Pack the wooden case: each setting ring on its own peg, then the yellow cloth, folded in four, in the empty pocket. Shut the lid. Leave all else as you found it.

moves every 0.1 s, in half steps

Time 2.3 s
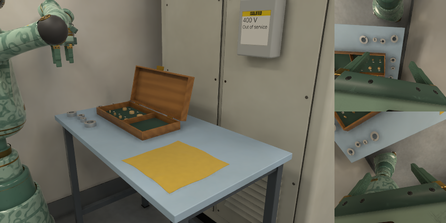C518 R382539544499600500545501411110e407501479 L370543615500600500454500589110e321499668

L498500499500500500481
L506524490500490500500
L516562477500474500467
L525588466500464500500
L529596463500462500481
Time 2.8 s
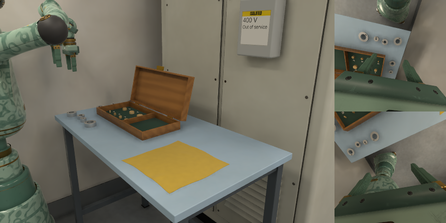C518 R382539544499600500545501411110e407501479 L374557610500600500438500579059e326506666

R498498499 L527596462500462500500
L526596464500462500500
L526596464499462497500e532574473
L527596462499460497500e530578469
L527596462499460497500e528576465
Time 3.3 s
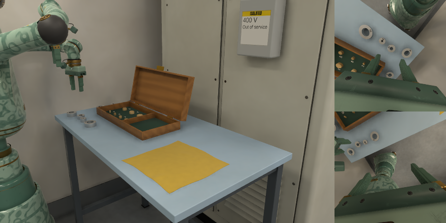C518 R382539544499600500545501411110e407501479 L380580602499600500417499555054e336524659

L527596462501462498500
L527596462500462500500
L527596462498460499500
L521572473499470497500
L510534487
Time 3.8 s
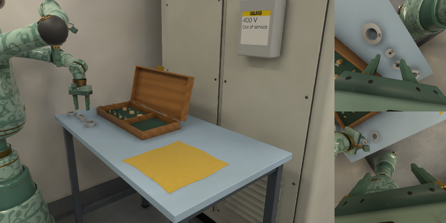C518 R382539544499600500545501411110e407501479 L387604593499600500403499524054e341541648

hold
hold
hold
L500506500
L497542501
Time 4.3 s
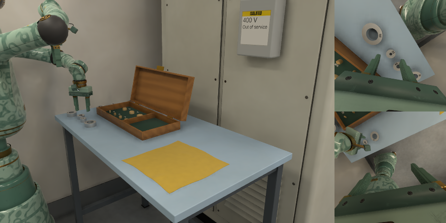C518 R382539544499600500545501411110e407501479 L387606593500600500403500524054e341541647

L497576501
L496572502e487548487
L497546501
L498520499
hold
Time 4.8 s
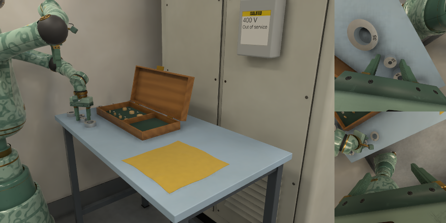C518 R382539544499600500545501411110e407501479 L387619593500600500403500524054e339550645

hold
L500500500500500500460
L500500500500500500460
L500498500500500500463
hold
L500490500
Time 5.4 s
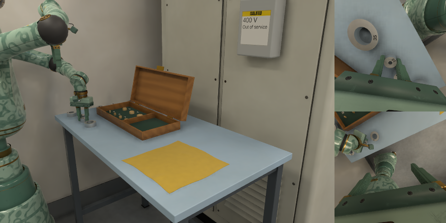C518 R382539544499600500545501411110e407501479 L387619593500600500403500524031e339550645

L500454500
L503416506
L523412528
L544434552
L561472569
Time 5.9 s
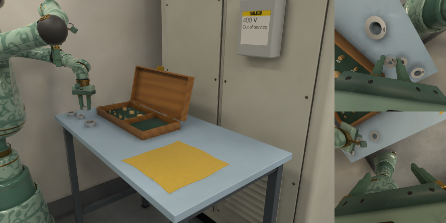C518 R381539544499600500545501411110e407501479 L392603598500600500403500524031e340540649

L571502577
L573516581e508504486
L575518582
L574520583
L569518576
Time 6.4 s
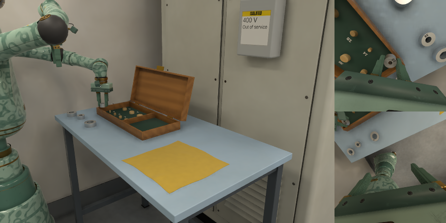C518 R382539544499600500545501411110e407501479 L411606619499600499403499524031e344539644

L543510549
hold
L501500503
hold
L500502500
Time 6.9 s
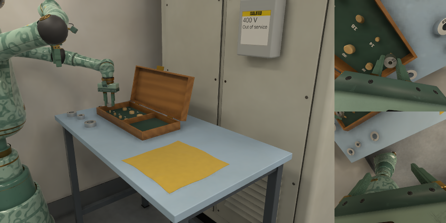C518 R382539544499600500545501411110e407501479 L416608625500600500403500524031e346539639

L497516501
L495532501
L495534501
L498526499
L498520499
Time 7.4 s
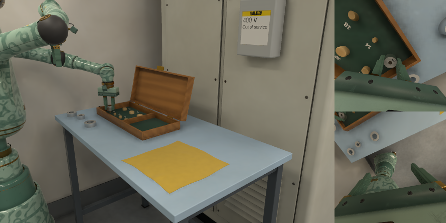C518 R382539544499600500545501411110e407501479 L415614626500600500403500524031e346542637

L498520499500500500510
L500512500500500500507
hold
hold
L497492501
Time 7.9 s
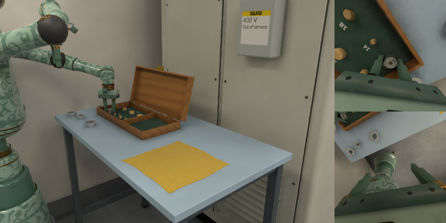C518 R382539544499600500545501411110e407501479 L415617626499600500403500524038e346544636

L496458500
L491426495501498498511
L467426481500488500500
L440450467499480502513e466488561
L421476458499474502500e460506560
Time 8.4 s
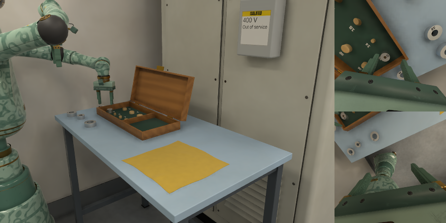C518 R382539544499600500545501411110e407501479 L411605623500600500402500519061e342537647

L412496452499472502500
L410504449499472502500
L411504447499472502500
L410506449499470502500
L416506453499472502500
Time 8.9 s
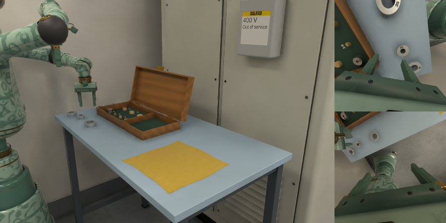C518 R382539544499600500545501411110e407501479 L387604609501600500400501492062e333542657

L446504470499482502500
L478500487
hold
hold
L497542501
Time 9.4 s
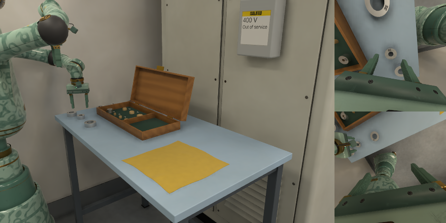C518 R382539544499600500545501411110e407501479 L380605606501600500401501484062e331543659

L495580501e487550487
L495576501e488550486
L497546501
L498522499
hold
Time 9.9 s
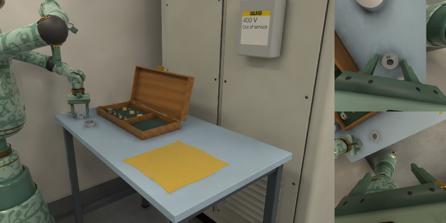C518 R382539544499600500545501411110e407501479 L379619606500600500401500484062e329552656

hold
L500498500500500500460
L500498500500500500460
L500500500500500500460
L498500499500500500490
L498494499500500500490
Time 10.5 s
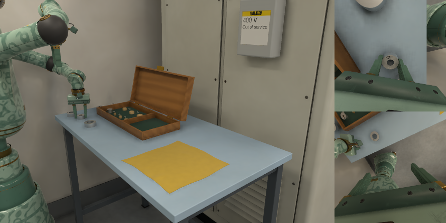C518 R382539544499600500545501411110e407501479 L380619606500600500401500484040e329552656

L500462500500500500490
L500426500
L500406500
L500412500
L500442500
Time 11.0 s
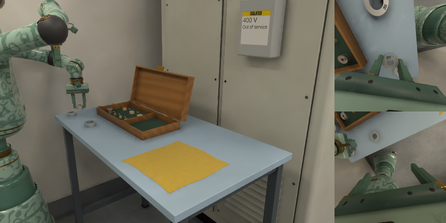C518 R382539544499600500545501411110e407501479 L379605606501600500401501484040e331542659

hold
L500496500
hold
hold
B502498500
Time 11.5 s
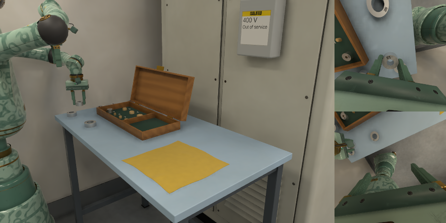C518 R382539544499600500545501411110e407501479 L380600606500600500401500484040e331541660

B505494499
B508490498
B511486497
B514483496
B517479496
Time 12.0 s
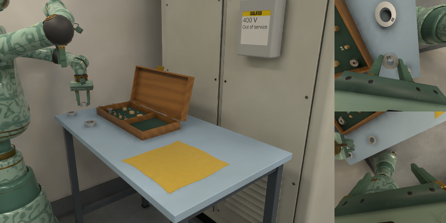C518 R389539540499600500544501410110e413501475 L388600601500600500401500485040e339541656

L500498500 B519476496
B522472495
B524470494
B526468494
B527467493
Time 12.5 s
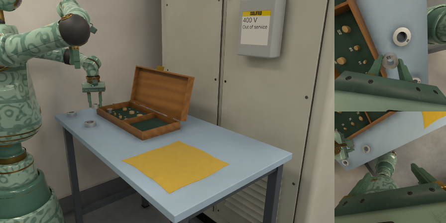C518 R407539530499600500542501409110e429501465 L407600592500600500401500487040e358541648

B527465493
B528465493
B528465493
B528465493
B527466494
